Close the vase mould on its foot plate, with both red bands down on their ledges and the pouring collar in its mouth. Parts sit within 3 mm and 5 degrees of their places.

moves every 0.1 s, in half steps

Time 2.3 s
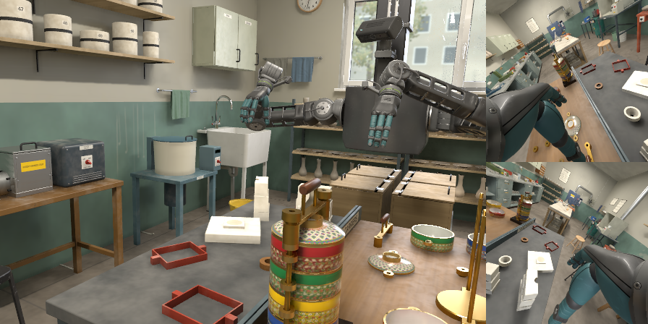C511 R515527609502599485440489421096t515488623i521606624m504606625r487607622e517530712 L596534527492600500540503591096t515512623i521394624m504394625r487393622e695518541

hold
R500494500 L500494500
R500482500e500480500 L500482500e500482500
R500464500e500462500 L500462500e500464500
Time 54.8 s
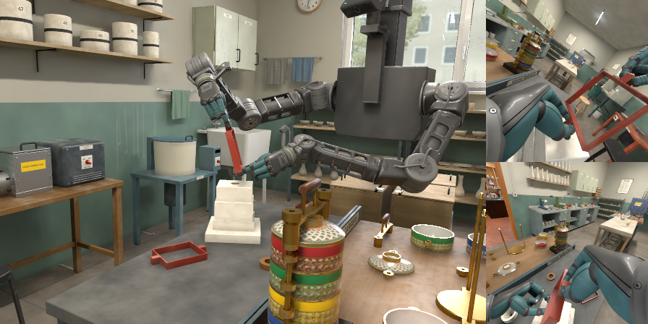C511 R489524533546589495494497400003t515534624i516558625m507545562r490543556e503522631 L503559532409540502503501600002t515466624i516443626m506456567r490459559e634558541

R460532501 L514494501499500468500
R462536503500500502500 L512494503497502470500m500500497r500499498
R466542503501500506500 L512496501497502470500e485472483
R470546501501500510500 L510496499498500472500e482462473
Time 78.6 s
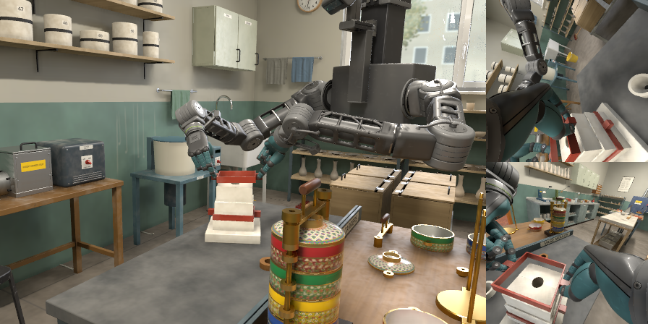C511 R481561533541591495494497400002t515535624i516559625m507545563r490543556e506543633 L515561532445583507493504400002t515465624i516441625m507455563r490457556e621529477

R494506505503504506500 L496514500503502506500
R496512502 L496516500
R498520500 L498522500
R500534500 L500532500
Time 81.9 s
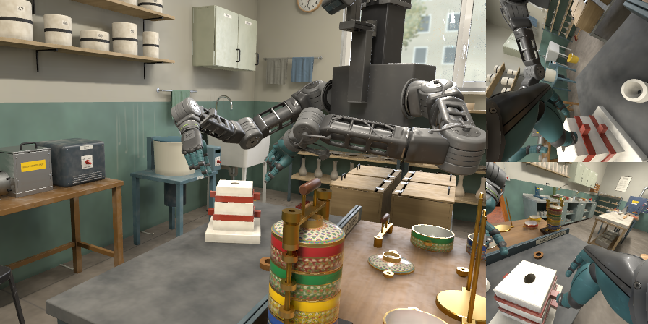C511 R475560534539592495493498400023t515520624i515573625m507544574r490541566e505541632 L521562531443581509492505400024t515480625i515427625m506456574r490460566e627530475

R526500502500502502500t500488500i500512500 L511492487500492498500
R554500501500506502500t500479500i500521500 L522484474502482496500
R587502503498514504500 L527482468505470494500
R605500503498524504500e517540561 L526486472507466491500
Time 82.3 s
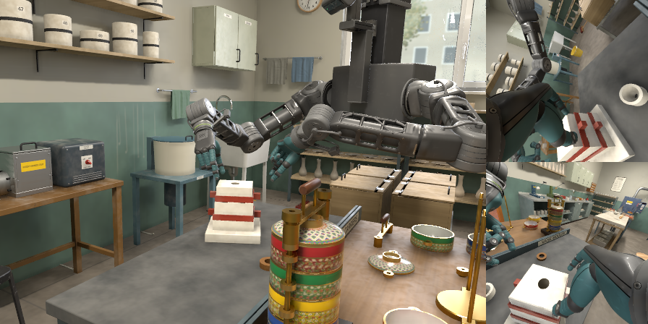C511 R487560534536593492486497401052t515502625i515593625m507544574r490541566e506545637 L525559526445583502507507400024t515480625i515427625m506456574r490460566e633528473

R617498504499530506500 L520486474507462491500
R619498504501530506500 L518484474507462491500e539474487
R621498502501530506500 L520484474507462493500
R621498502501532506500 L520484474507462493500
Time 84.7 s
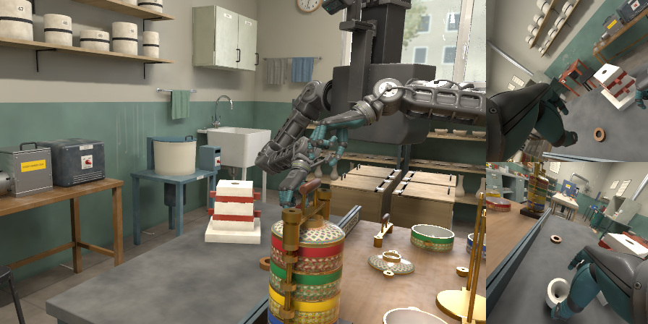C511 R544591535512597479429493429055t515499624i515594625m507544574r490541566e529570648 L552541491472594479596528495024t515480625i515427625m506456574r490460566e674511472

hold
hold
hold
R502520498t500505500i500494500
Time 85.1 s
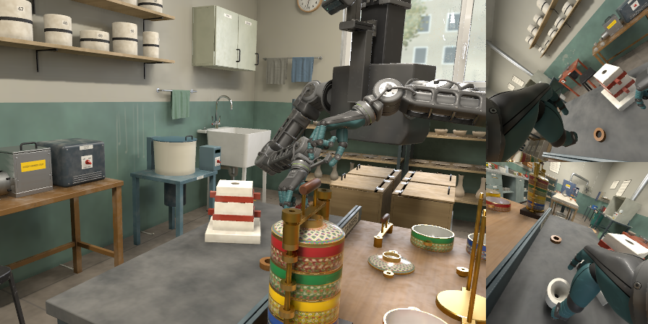C511 R544591535512597479429493429055t515499624i515594625m507544574r490541566e529570648 L552541491472594479596528495024t515480625i515427625m506456574r490460566e674511472

R502538496
R502544498t500505500i500494500
R502534498t500505500i500494500
R500520498t500505500i500494500
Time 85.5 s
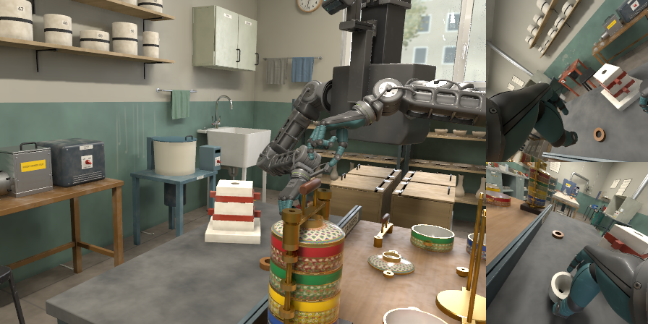C511 R544599535512597479429493430044t515506624i515586625m507544574r490541566e531571650 L552541491472594479596528495024t515480625i515427625m506456574r490460566e674511472

Ri500494500
Rt500504500i500495500
Rt500504500i500495500
Rt500504500i500495500
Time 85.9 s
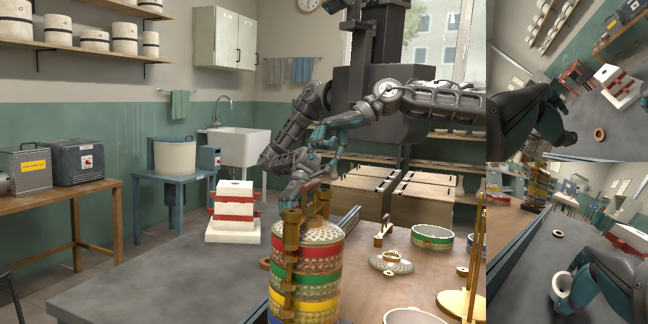C511 R545599535512597479429493430036t515510624i515579625m507544574r490541566e531571650 L552541491472594479596528495024t515480625i515427625m506456574r490460566e674511472

Rt500504500i500495500
Rt500499500i500495500
Rt500503500i500496500
Rt501511499i501491499m500500497r500500498
Rt501519498i502486498r500500497
Ri502485497m500500497
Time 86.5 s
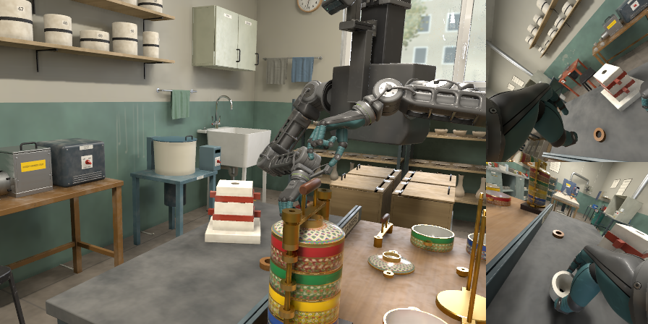C511 R545599535512597479429493430033t515512624i515576625m507544572r490541564e531571650 L552541491472594479596528495024t515480625i515427625m506456574r490460566e674511472

R500490500t501519497i502482496m500500497r500500497
R500470500m500500497r500500497
R500440500500502500500m500500497e488492481
R500414500500506500500m500500497r500500497e485490469
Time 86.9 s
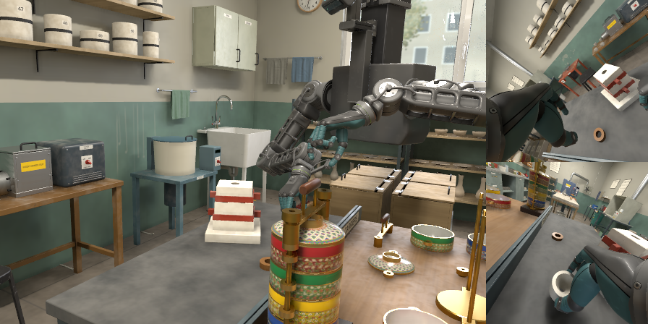C511 R545593535512597479429493430032t515513624i515576625m507544568r490541561e530571648 L552541491472594479596528495024t515480625i515427625m506456574r490460566e674511472

R494398499500510500500e484488457
R484392497500514500500m500500497r500501497e486486451
R466396497500516500500e482480451
R444406497500516500500m500500497r500501498e474474458
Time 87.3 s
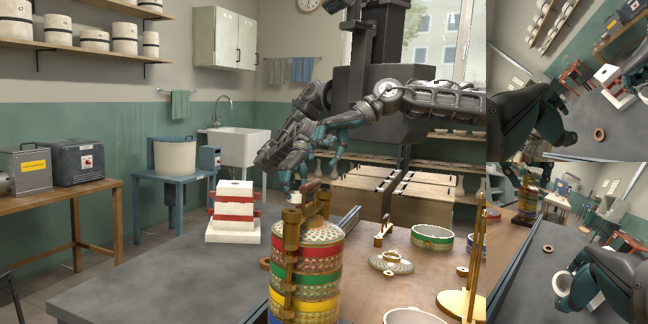C511 R541573535510597477423493436032t515513624i515576625m507544565r490541558e527568639 L552541491472594479596528495024t515480625i515427625m506456574r490460566e674511472

R423418497500516500500
R409428498500516500500
R405434498500516500500m500501499r500501499
R403438496500516500500
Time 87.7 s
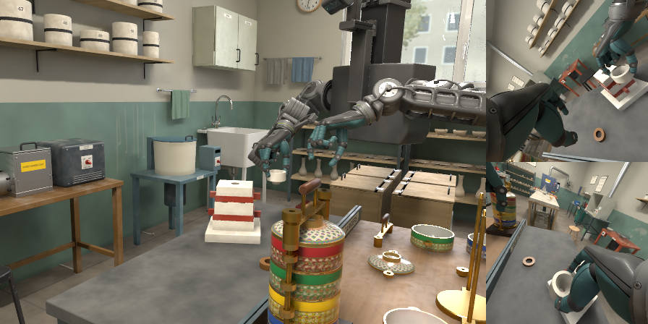C511 R524558534508597476417494445032t515513624i515576625m507544563r490542556e521562634 L552541491472594479596528495024t515480625i515427625m506456574r490460566e674511472

R403442496500516500500
R399446497500516500500
R405468496500514500500
R413504497500512502500
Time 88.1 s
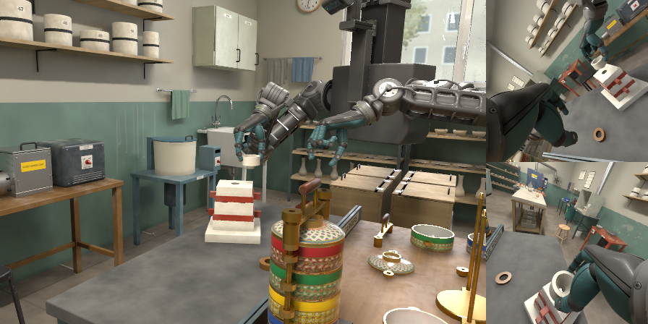C511 R505547533506597476411494454033t515513624i515576625m507545563r490543556e516556630 L552541491472594479596528495024t515480625i515427625m506456574r490460566e674511472

R438538497500508502500
R466552501e500510526
R490542501e504510522
R498522500
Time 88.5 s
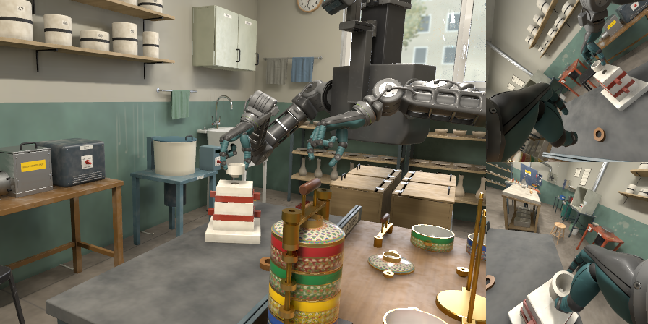C511 R496555533505597476410494457033t515513624i515576625m507545563r490543556e516557634 L552541491472594479596528495024t515480625i515427625m506456574r490460566e674511472

hold
hold
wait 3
R500498500
hold
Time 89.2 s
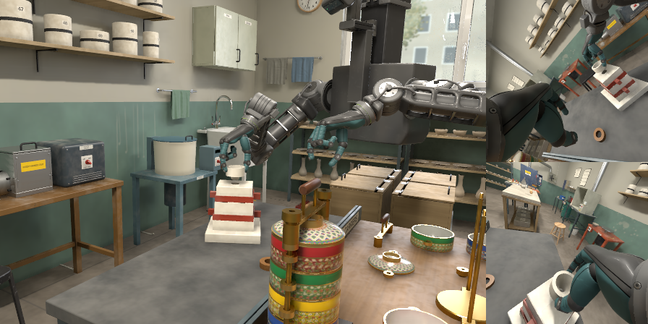C511 R496556533504597476410493457033t515513624i515576625m507545563r490543556e516557635 L552541491472594479596528495024t515480625i515427625m506456574r490460566e674511472

hold
hold
R502506500
R502514502
R502522502502500500500
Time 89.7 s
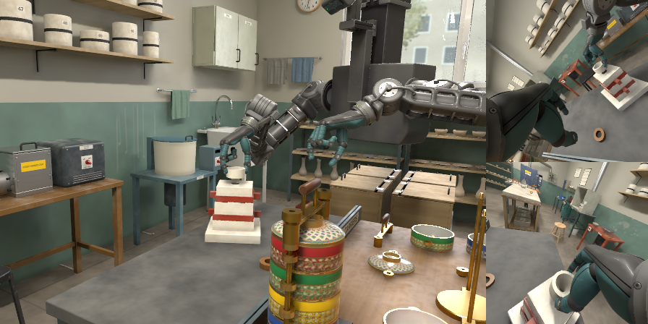C511 R496558533504597476410493457033t515513624i515576625m507545563r490543556e516557635 L552541491472594479596528495024t515480625i515427625m506456574r490460566e674511472

R500522500
R500524500
R500522500
R500514500
